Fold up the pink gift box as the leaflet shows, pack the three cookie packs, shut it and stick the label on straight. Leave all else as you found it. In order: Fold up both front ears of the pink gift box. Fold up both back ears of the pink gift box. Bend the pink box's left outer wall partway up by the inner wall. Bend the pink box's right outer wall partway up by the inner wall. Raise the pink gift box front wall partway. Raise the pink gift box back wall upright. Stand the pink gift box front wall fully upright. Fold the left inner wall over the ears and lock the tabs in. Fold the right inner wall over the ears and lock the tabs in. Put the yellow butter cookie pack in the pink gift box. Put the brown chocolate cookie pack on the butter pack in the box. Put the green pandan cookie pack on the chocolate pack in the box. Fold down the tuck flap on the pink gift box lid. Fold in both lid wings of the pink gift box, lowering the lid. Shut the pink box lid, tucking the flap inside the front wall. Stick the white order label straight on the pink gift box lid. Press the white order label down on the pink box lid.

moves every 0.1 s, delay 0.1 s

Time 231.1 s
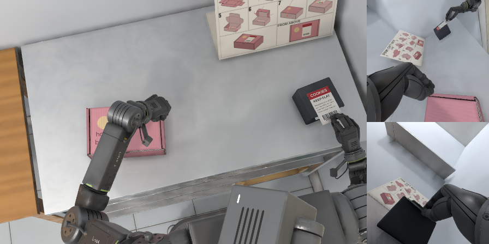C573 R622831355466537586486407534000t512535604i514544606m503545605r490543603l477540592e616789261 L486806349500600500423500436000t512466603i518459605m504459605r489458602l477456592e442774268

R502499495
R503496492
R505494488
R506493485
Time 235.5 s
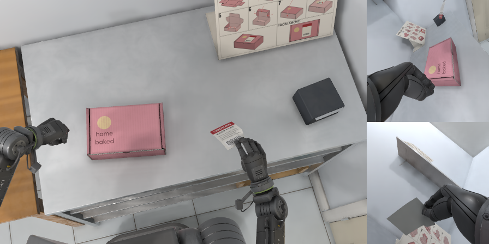C573 R541796327466538586486407535000t513536603i517543606m503544605r490539601l477540592e549776214 L415806332500600500423500436000t511466603i518459605m504459605r489458602l477456592e370774250

Re519490501
Re531484503
R501500499e538479505
Re540477509
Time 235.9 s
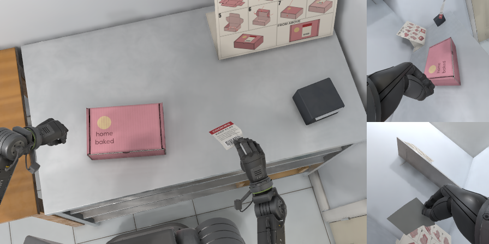C573 R541796326466537586486407535000t513536603i517543606m503544605r490539601l477540592e554773214 L414806332500600500423500436000t511466603i518459605m504459605r489458602l477456592e370774250

Re540476512
Re539476516
Re538475519
Re538474524
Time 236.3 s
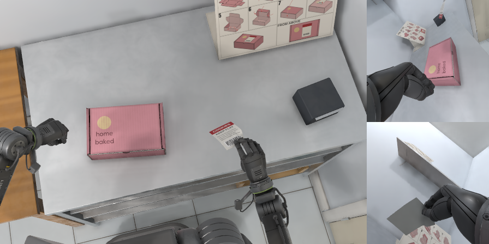C573 R541796326466537586486407535000t513536603i517543606m503544605r490539601l477540592e568765218 L414806332500600500423500436000t511466603i518459605m504459605r489458602l477456592e370774250

Re537472529
Re536471534
Re533471539
Re530472544
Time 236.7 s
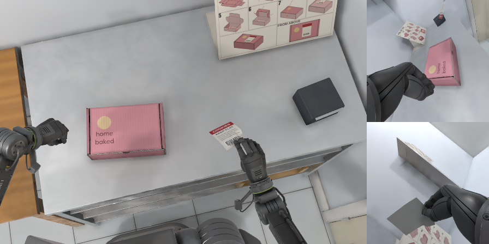C573 R541796326465537586486407535000t513536603i517543606m503544605r490539601l477540592e581756228 L414806332500600500423500436000t511466603i518459605m504459605r489458602l477456592e370774250

Re527471549
Re522473552
Re516476553
Re511478551
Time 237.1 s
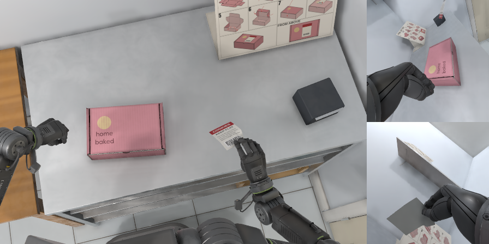C573 R541796326465537586486407535000t513536603i517543606m503544605r490539601l477540592e591746244 L414806332500600500423500436000t511466603i518459605m504459605r489458602l477456592e370774250

R492500501500501499500e504490538 L503500504m500499500r500499500
R472501505500504499500e495513513 L512501518500501499500t501504500i501493501m500494500r500494501l499494500
R451502509500507498500e485537491 L520503532500503499500t501512501i501486502m500488501r500488500l499488500
R438502511500509498500e476553481 L525504541500503499500t501515501i501483501m500485500r500485500l500486500
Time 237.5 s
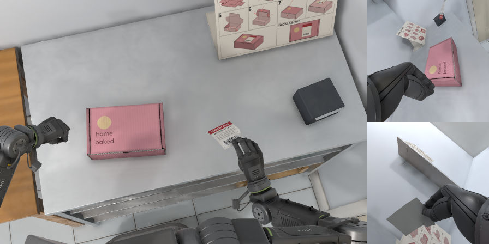C573 R538796327467538587486407535000t513536603i517543606m503544605r490539601l477540592e593742257 L416807334500600500423500436000t511466603i518458605m504457605r489456602l477455592e372775252

R434501512500509498500 L527504543500503499500i500485500m500488500
R433501512500508498500t498517492 L527504544501503499500i499491498l501493500
R433501512500508498500 L528504541501505499500
R432501512500508498500 L530506534501508500500r500499500
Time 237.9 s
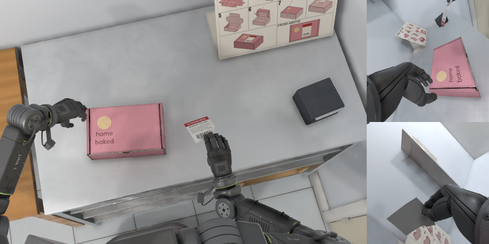C573 R517798332479538590488408536000t513536603i517543606m503544605r490539601l477540592e582762250 L425808349502600499421501439026t512480604i519442606m504442605r489442602l477441592e382774267

R432501512500508498500 L533508527501511500500i499500499
R433501513500508498500 L534509524501513500500e527481535
R433501513500508498500 L530508520501512500500t500499500e522479531
R433501513500508498500 L518505512501508500500e513484521
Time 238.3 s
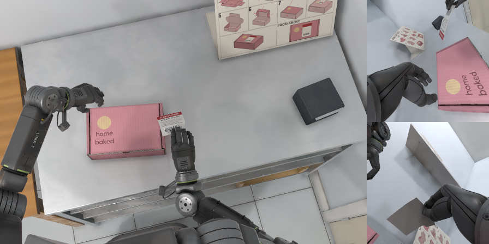C573 R494799336490539592489408538000t513536603i517543606m503544605r490539601l477540592e562781247 L436811360502600499414501449028t512481604i517441605m504441605r489441602l477439592e393770280

R433502512500509498500
R433502512500509498500e425521515
R440504510500508498500
R462509506 L500499499
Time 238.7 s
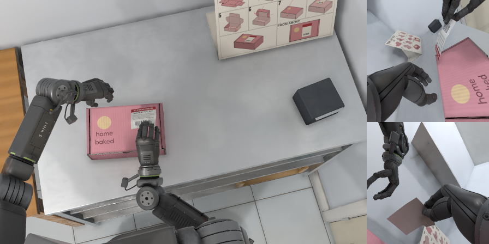C573 R474800340499538592491408538000t513536603i517543606m503544605r490539601l477540592e536792250 L440813364502600500411502455027t513480604i517441605m504441605r489441602l477439592e396766285

R483514502
R497518500
R501517499
R501511499
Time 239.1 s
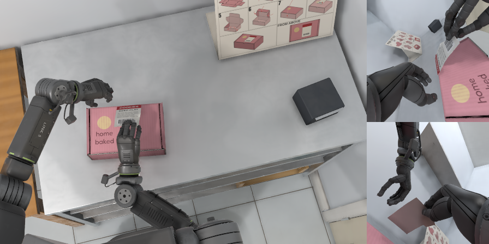C573 R462804343505538592492408539000t513536603i517543606m503544605r490539601l477540592e525794253 L440813364502600500411502455027t513480604i517441605m504441605r489441602l477439592e396766285

hold
R500501499
hold
hold
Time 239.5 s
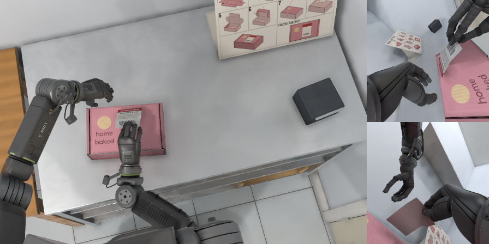C573 R462807343505538592492408539000t513536603i517543606m503544605r490539601l477540592e524794254 L440813364502600500411502455027t513480604i517441605m504441605r489441602l477439592e396766285

hold
hold
R500503499
R500506498
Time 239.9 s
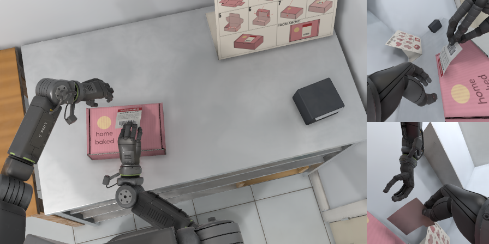C573 R462807343505539592492408539000t513536603i517543606m503544605r490539601l477540592e524794254 L440813364502600500411502455027t513480604i517441605m504441605r489441602l477439592e396766285

R500508498500501501500
R500508498
R499509498500501501500
R499509497500501501500 L501499499
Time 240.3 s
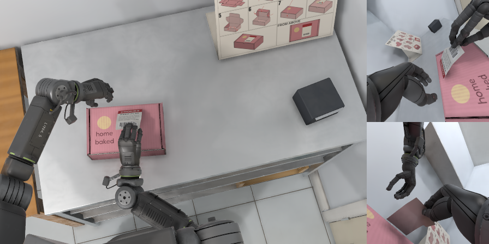C573 R462810342505539592493408539000t513536603i517543606m503544605r490539601l477540592e523794254 L440813364502600500411502455027t513480604i517441605m504441605r489441602l477439592e396766285

R500509496498501501500 L505500499500502500500
R501509494496500501500 L510500500500504500500
R501509493494500500500 L513500500501506501500
R501509492494499500500 L515500500501506501500
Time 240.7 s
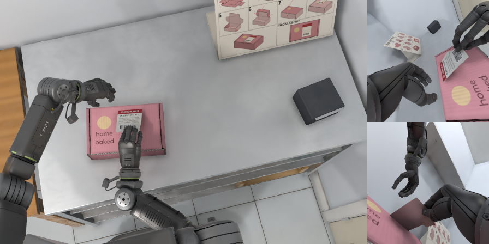C573 R461814341506541591494409542000t513536603i517543606m503544605r490539601l477540592e522794253 L442813364502600500409502458027t513480604i517441605m504441605r489441602l477439592e397765286

R501509492494500500500 L515501500501506500500
R501509493494500500500 L515501499500505500500
R501509494494500500500 L515501498500504500500
R501510494494499500500 L515501498500504500500
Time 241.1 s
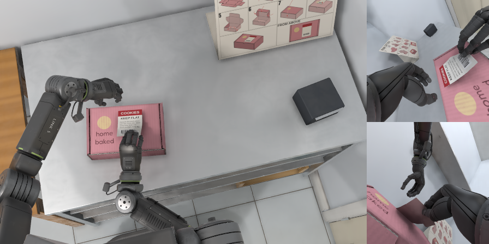C573 R462817339506547588494412547000t513536603i517543606m503544605r490539601l477540592e522794251 L447814364502600500407502464027t513480604i517441605m504441605r489441602l477439592e401764288

R501510495494499500500 L515502497500504500500
R500509496495500500500 L515502496500504500500
R500508496495500499500 L515503496500504500500
R501508496495500499500 L514503496500504500500
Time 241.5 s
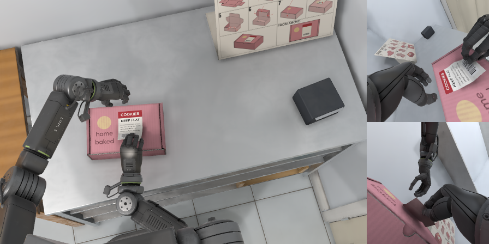C573 R462821337505554584494416554000t513536603i517543606m503544605r490539601l477540592e522794249 L452814364502600500405502469027t513480604i517441605m504441605r489441602l477439592e404764289

R501506497 L509502497
hold
Rt498516493r500498499 L502499498
hold
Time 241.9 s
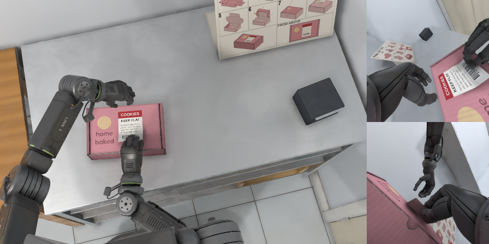C573 R462823336505557582493418557000t513536603i517543606m503544605r490541602l477540592e522794248 L455815363502600500404501471027t513480604i517441605m504441605r489441602l477439592e406763290

hold
hold
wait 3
R501500499t498517492r501497498
hold
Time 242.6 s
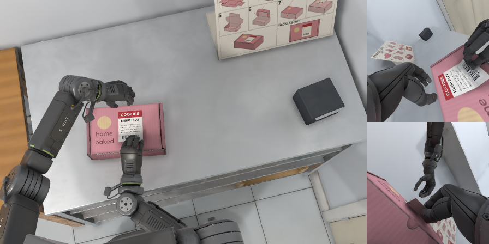C573 R462823336505557582493418557000t512535604i517543606m504543605r490541602l477540592e522794248 L456815363502600500404502471027t513480604i517441605m504441605r489441602l477439592e406763290

hold
L503506495501503500500
L506512491501505500500
L508517488500506500500
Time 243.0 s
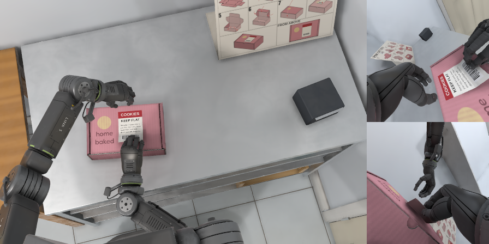C573 R462823336505557582493418557000t512535604i517543606m504543605r490540601l477540592e522794248 L456816363502600500404502472027t513480604i517441605m504441605r489441602l477439592e407764290

L507518488500505500500
L505516491
L503514494
L501513496500501500500
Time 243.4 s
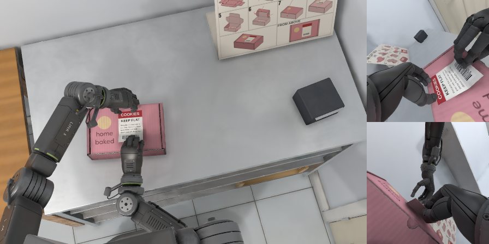C573 R462823336505557582493418557000t512535604i517543606m504543605r490540601l477540592e522794248 L458822359502600500402502478027t513480604i517441605m504441605r489441602l477439592e408766289

L500512498
L500508498
hold
hold
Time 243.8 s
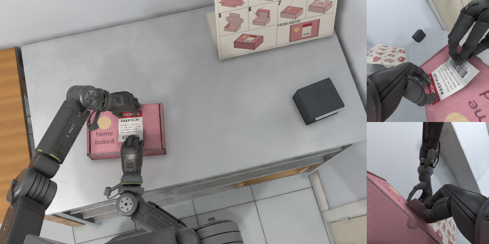C573 R462823336505557582493418557000t512535604i517543606m504543605r490541601l477540592e522794248 L458826359502600500402502479027t513480604i517441605m504441605r489441602l477439592e410766288

L500500499
hold
hold
L500502499t500501501
L500503499
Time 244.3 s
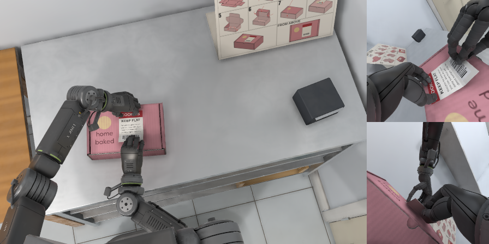C573 R462823336505557582493418557000t512535604i517543606m504543605r490540601l477540592e522794248 L458826359502600500402502479027t512480604i517441605m504441605r489441602l477439592e410766289

L500504499
hold
L500504499t500501500
hold
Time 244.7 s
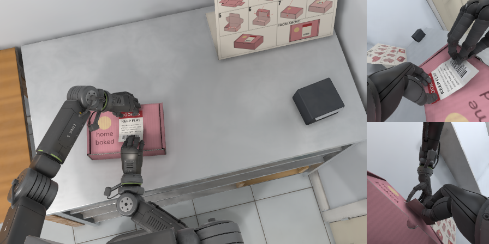C573 R462823336505557582493418557000t512535604i517543606m504543605r490539600l477540592e522794248 L458827359501600500402501479027t513480605i517441605m504441605r489441602l477439592e411766289

hold
R500498500t499509497i500494498m500498499r500499500
R500496501t499500500i500501500m500499500r500501500 L500504498
R499494502499500500500t500499500m500501500l500501500e501500503 L500505498t499501500
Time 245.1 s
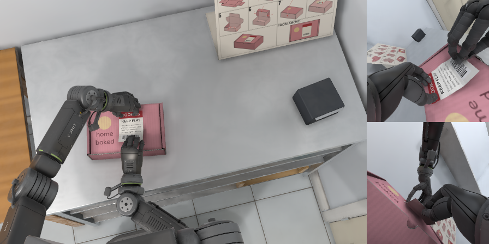C573 R462823336505557582493418557000t512535604i517543606m503543605r490539600l477540592e522794248 L458827359501600500402501479027t513480604i517441605m504441605r489441602l477439592e411766289

R499494503t500499500i500502501m500502500r500502500l500502500
R498494504499500500500t500499500i500504501m500503500r500503500l500503500
R499497503497500500500t500498499i500506501m500504500r500503500l500504500
R499500502495500499500t501491500i499511500m500508500r500508500l499510500 Li500499500
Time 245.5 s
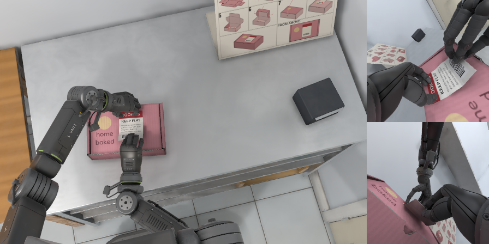C573 R462821337505558582493419558000t512533604i517544606m503545605r490541600l477541592e522794249 L458827359501600500402501479027t513481604i517441605m504441605r489441602l477439592e411766289

R499503501493500499500t501486500i500511499m500510500r500513501l499514501 Lt500497500i500501500
R499504501492500499500t501485500r499512502l500511500 Lt501492499i500503500m500502500
R500504499493500500500t501489499r499508501l500507500 Lt501489497i500505499m500503499
R500502496t501493499l501504500 Lt501490498
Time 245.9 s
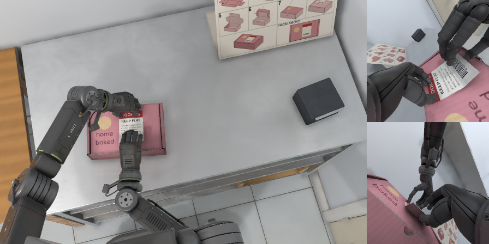C573 R461822338506563577492423564023t512520604i517555606m503555605r490553601l476554592e521794247 L458827359501600500402501479026t513480604i517442605m504441605r489441602l477439592e411766289

R501500494t502497500m500501500r500502500l500503500 Lt500493499i500501500m500501500
R501499492t501503501 Lt500500501i500499501m500499501
R501500493t500507501 Lt499503501m500498501
R501500493t499507501 L500504499t499504501i500498501
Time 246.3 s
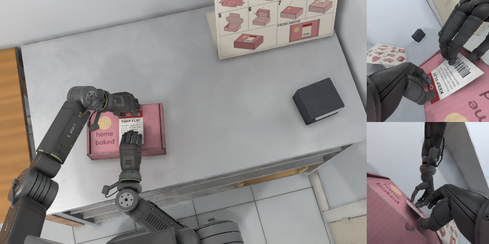C573 R461823336506566575492426566030t513515604i517557605m503557605r490557602l477558592e521793245 L458827359502600500402502479016t513473603i517445604m504444604r489441602l477439592e411766289

R501500494 L500505499t499505501i500497501
R501500493t500502500 Lm500498501
R500500494 Lt499505501
R500500493 Lm500497501
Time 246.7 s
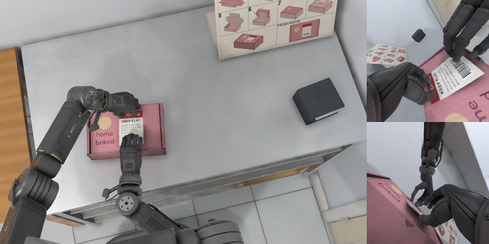C573 R462823334506566575492426566023t512521605i517557605m503557605r490557602l477559592e522793244 L458827359502600501402502479016t513473603i517445604m504444604r489441602l477439592e411766289

Lt499506502
hold
hold
Li500496501
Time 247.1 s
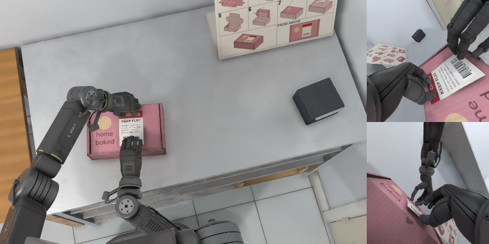C573 R462823332506566575492426566023t513522604i517557605m503557605r490557602l477559592e522793243 L458827359502600500402502479016t513473603i517445605m504443604r489441602l477439592e411766289

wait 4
L500504499
R500500500
L500505499
R500500500
Lt499506501
hold
